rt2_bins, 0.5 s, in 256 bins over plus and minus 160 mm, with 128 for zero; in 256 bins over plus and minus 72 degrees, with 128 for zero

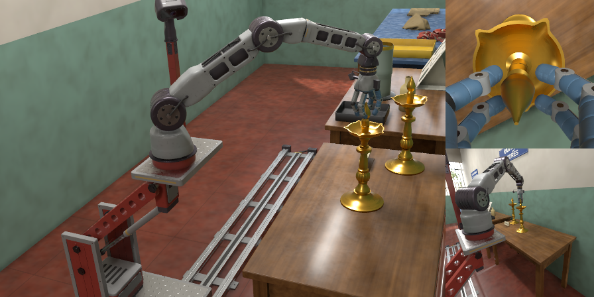R 820 385 1123, 0 0 -100, 53 85 0, 32, tips 18 -24 146, 18 24 146, -18 24 146, -18 -24 146. Base. Camera 1136 -1491 1844, -40 82 -41, 91 41 -7

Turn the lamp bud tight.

0 128 128 128 128 128 234 190 128 128 128 128 128 128 128 128 128 128 128 128 128 128 128
